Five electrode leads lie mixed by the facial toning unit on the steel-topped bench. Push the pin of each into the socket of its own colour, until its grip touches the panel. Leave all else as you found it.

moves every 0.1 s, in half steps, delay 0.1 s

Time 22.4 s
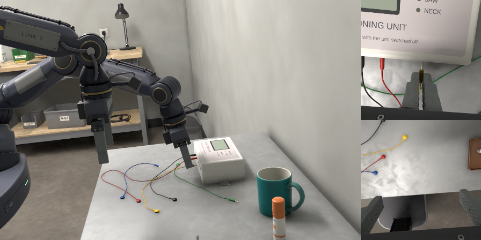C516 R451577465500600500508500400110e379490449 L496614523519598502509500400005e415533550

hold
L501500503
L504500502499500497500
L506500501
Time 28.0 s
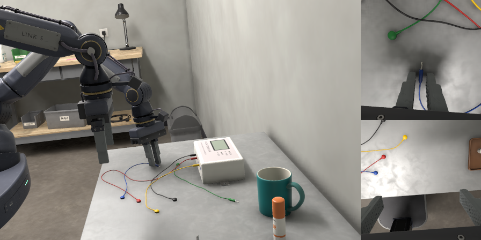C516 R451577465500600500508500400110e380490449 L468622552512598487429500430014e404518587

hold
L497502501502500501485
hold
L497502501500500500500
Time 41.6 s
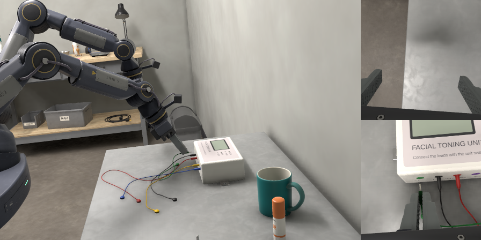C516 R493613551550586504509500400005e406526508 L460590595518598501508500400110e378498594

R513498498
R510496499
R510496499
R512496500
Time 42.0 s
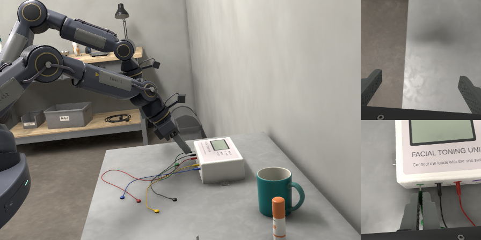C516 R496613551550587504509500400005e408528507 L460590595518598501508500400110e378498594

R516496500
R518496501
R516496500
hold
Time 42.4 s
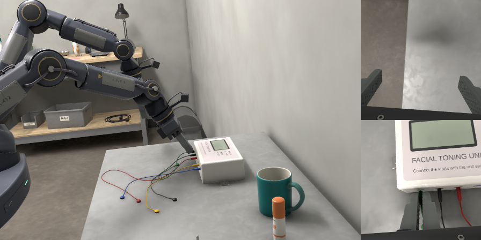C516 R498613551549587504509499400005e410531507 L460590595518598501508500400110e379498594

R503496499
R498496499
R496496498
hold
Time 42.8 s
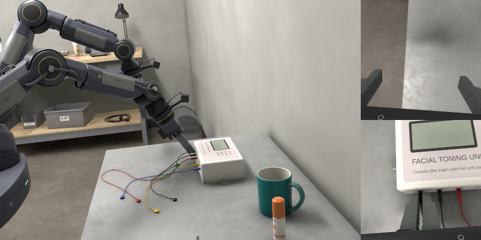C516 R498613551550586504509500400005e409530507 L460590595517598501508500400110e379498594

hold
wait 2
R498496499500500500510
hold
hold
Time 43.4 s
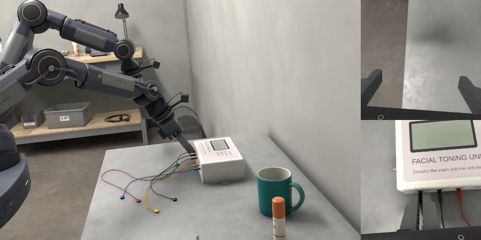C516 R498613551550586504509500400005e409530507 L460590595518598501508500400110e378498594

hold
hold
R497500496
R496492495
R493476496
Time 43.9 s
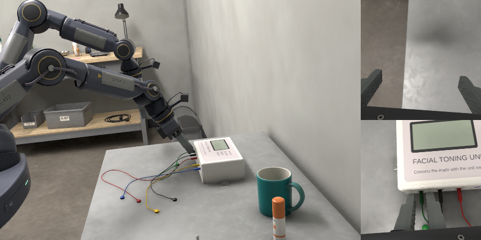C516 R498613551550586504509500400015e409529507 L460590595518598501508500400110e378498594

R488456493
R480438487
R473430467500500500540
R467436440500502500540
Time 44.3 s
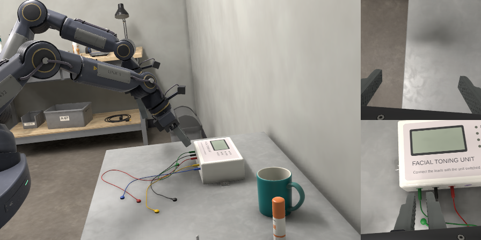C516 R495602549550586505509500400015e405519503 L460590595518598501508500400110e378498594

R467448432500502500540
R469460440501500503540
R479474456501500503540
R491490479500500500540
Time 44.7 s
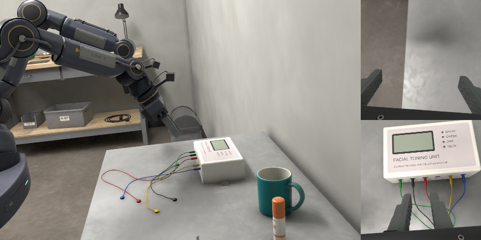C516 R488592536550587505509501400040e399507494 L460590595518598501508500400110e378498594

R497498494498500499540
R498498499500500500540
R498498499500502500534
hold
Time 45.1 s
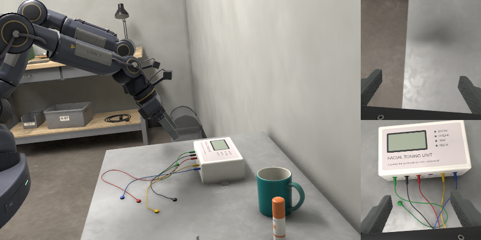C516 R488591535550586505509500400098e398507494 L460590595518598501508500400110e379498594

R498500499500500500500
hold
hold
hold
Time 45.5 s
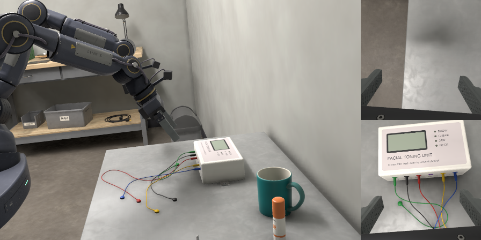C516 R488592535550586504508500400110e398507494 L460590595518598501508500400110e378498594

hold
hold
hold
hold
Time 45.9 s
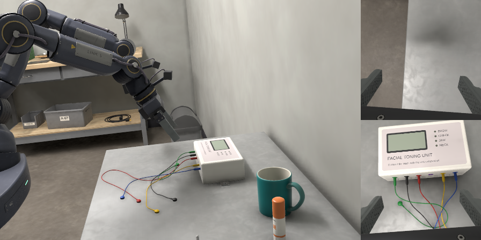C516 R488592535550586504508500400110e398507494 L460590595518598501508500400110e378498594

hold
hold
hold
hold
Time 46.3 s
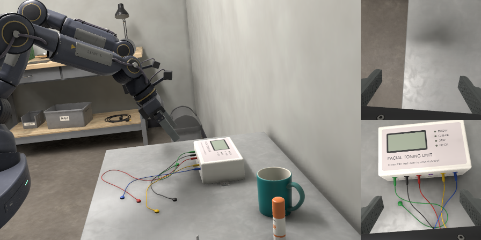C516 R488592535550586504508500400110e398507494 L460590595518598501508500400110e378498594

done
